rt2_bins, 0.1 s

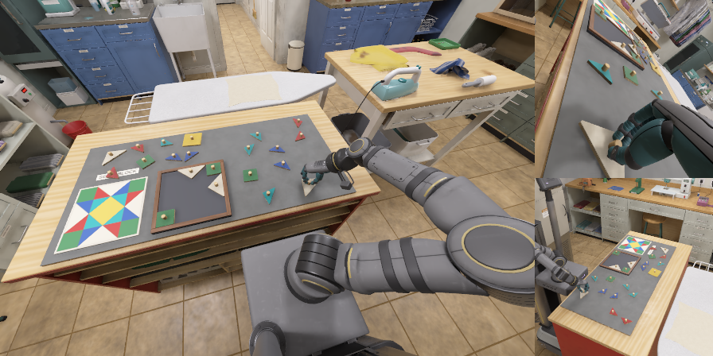R 332 -99 33, 2 2 -100, 61 79 3, 7, tips 12 28 105, 18 48 106, 3 47 106. Base. Head -14 54. Camera 9 140 574, 56 -14 -81, -25 -97 0

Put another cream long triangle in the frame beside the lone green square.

0 128 128 135 128 128 128 255 128 128 128 128 128 128 128 128 128 128 128 128 128 128
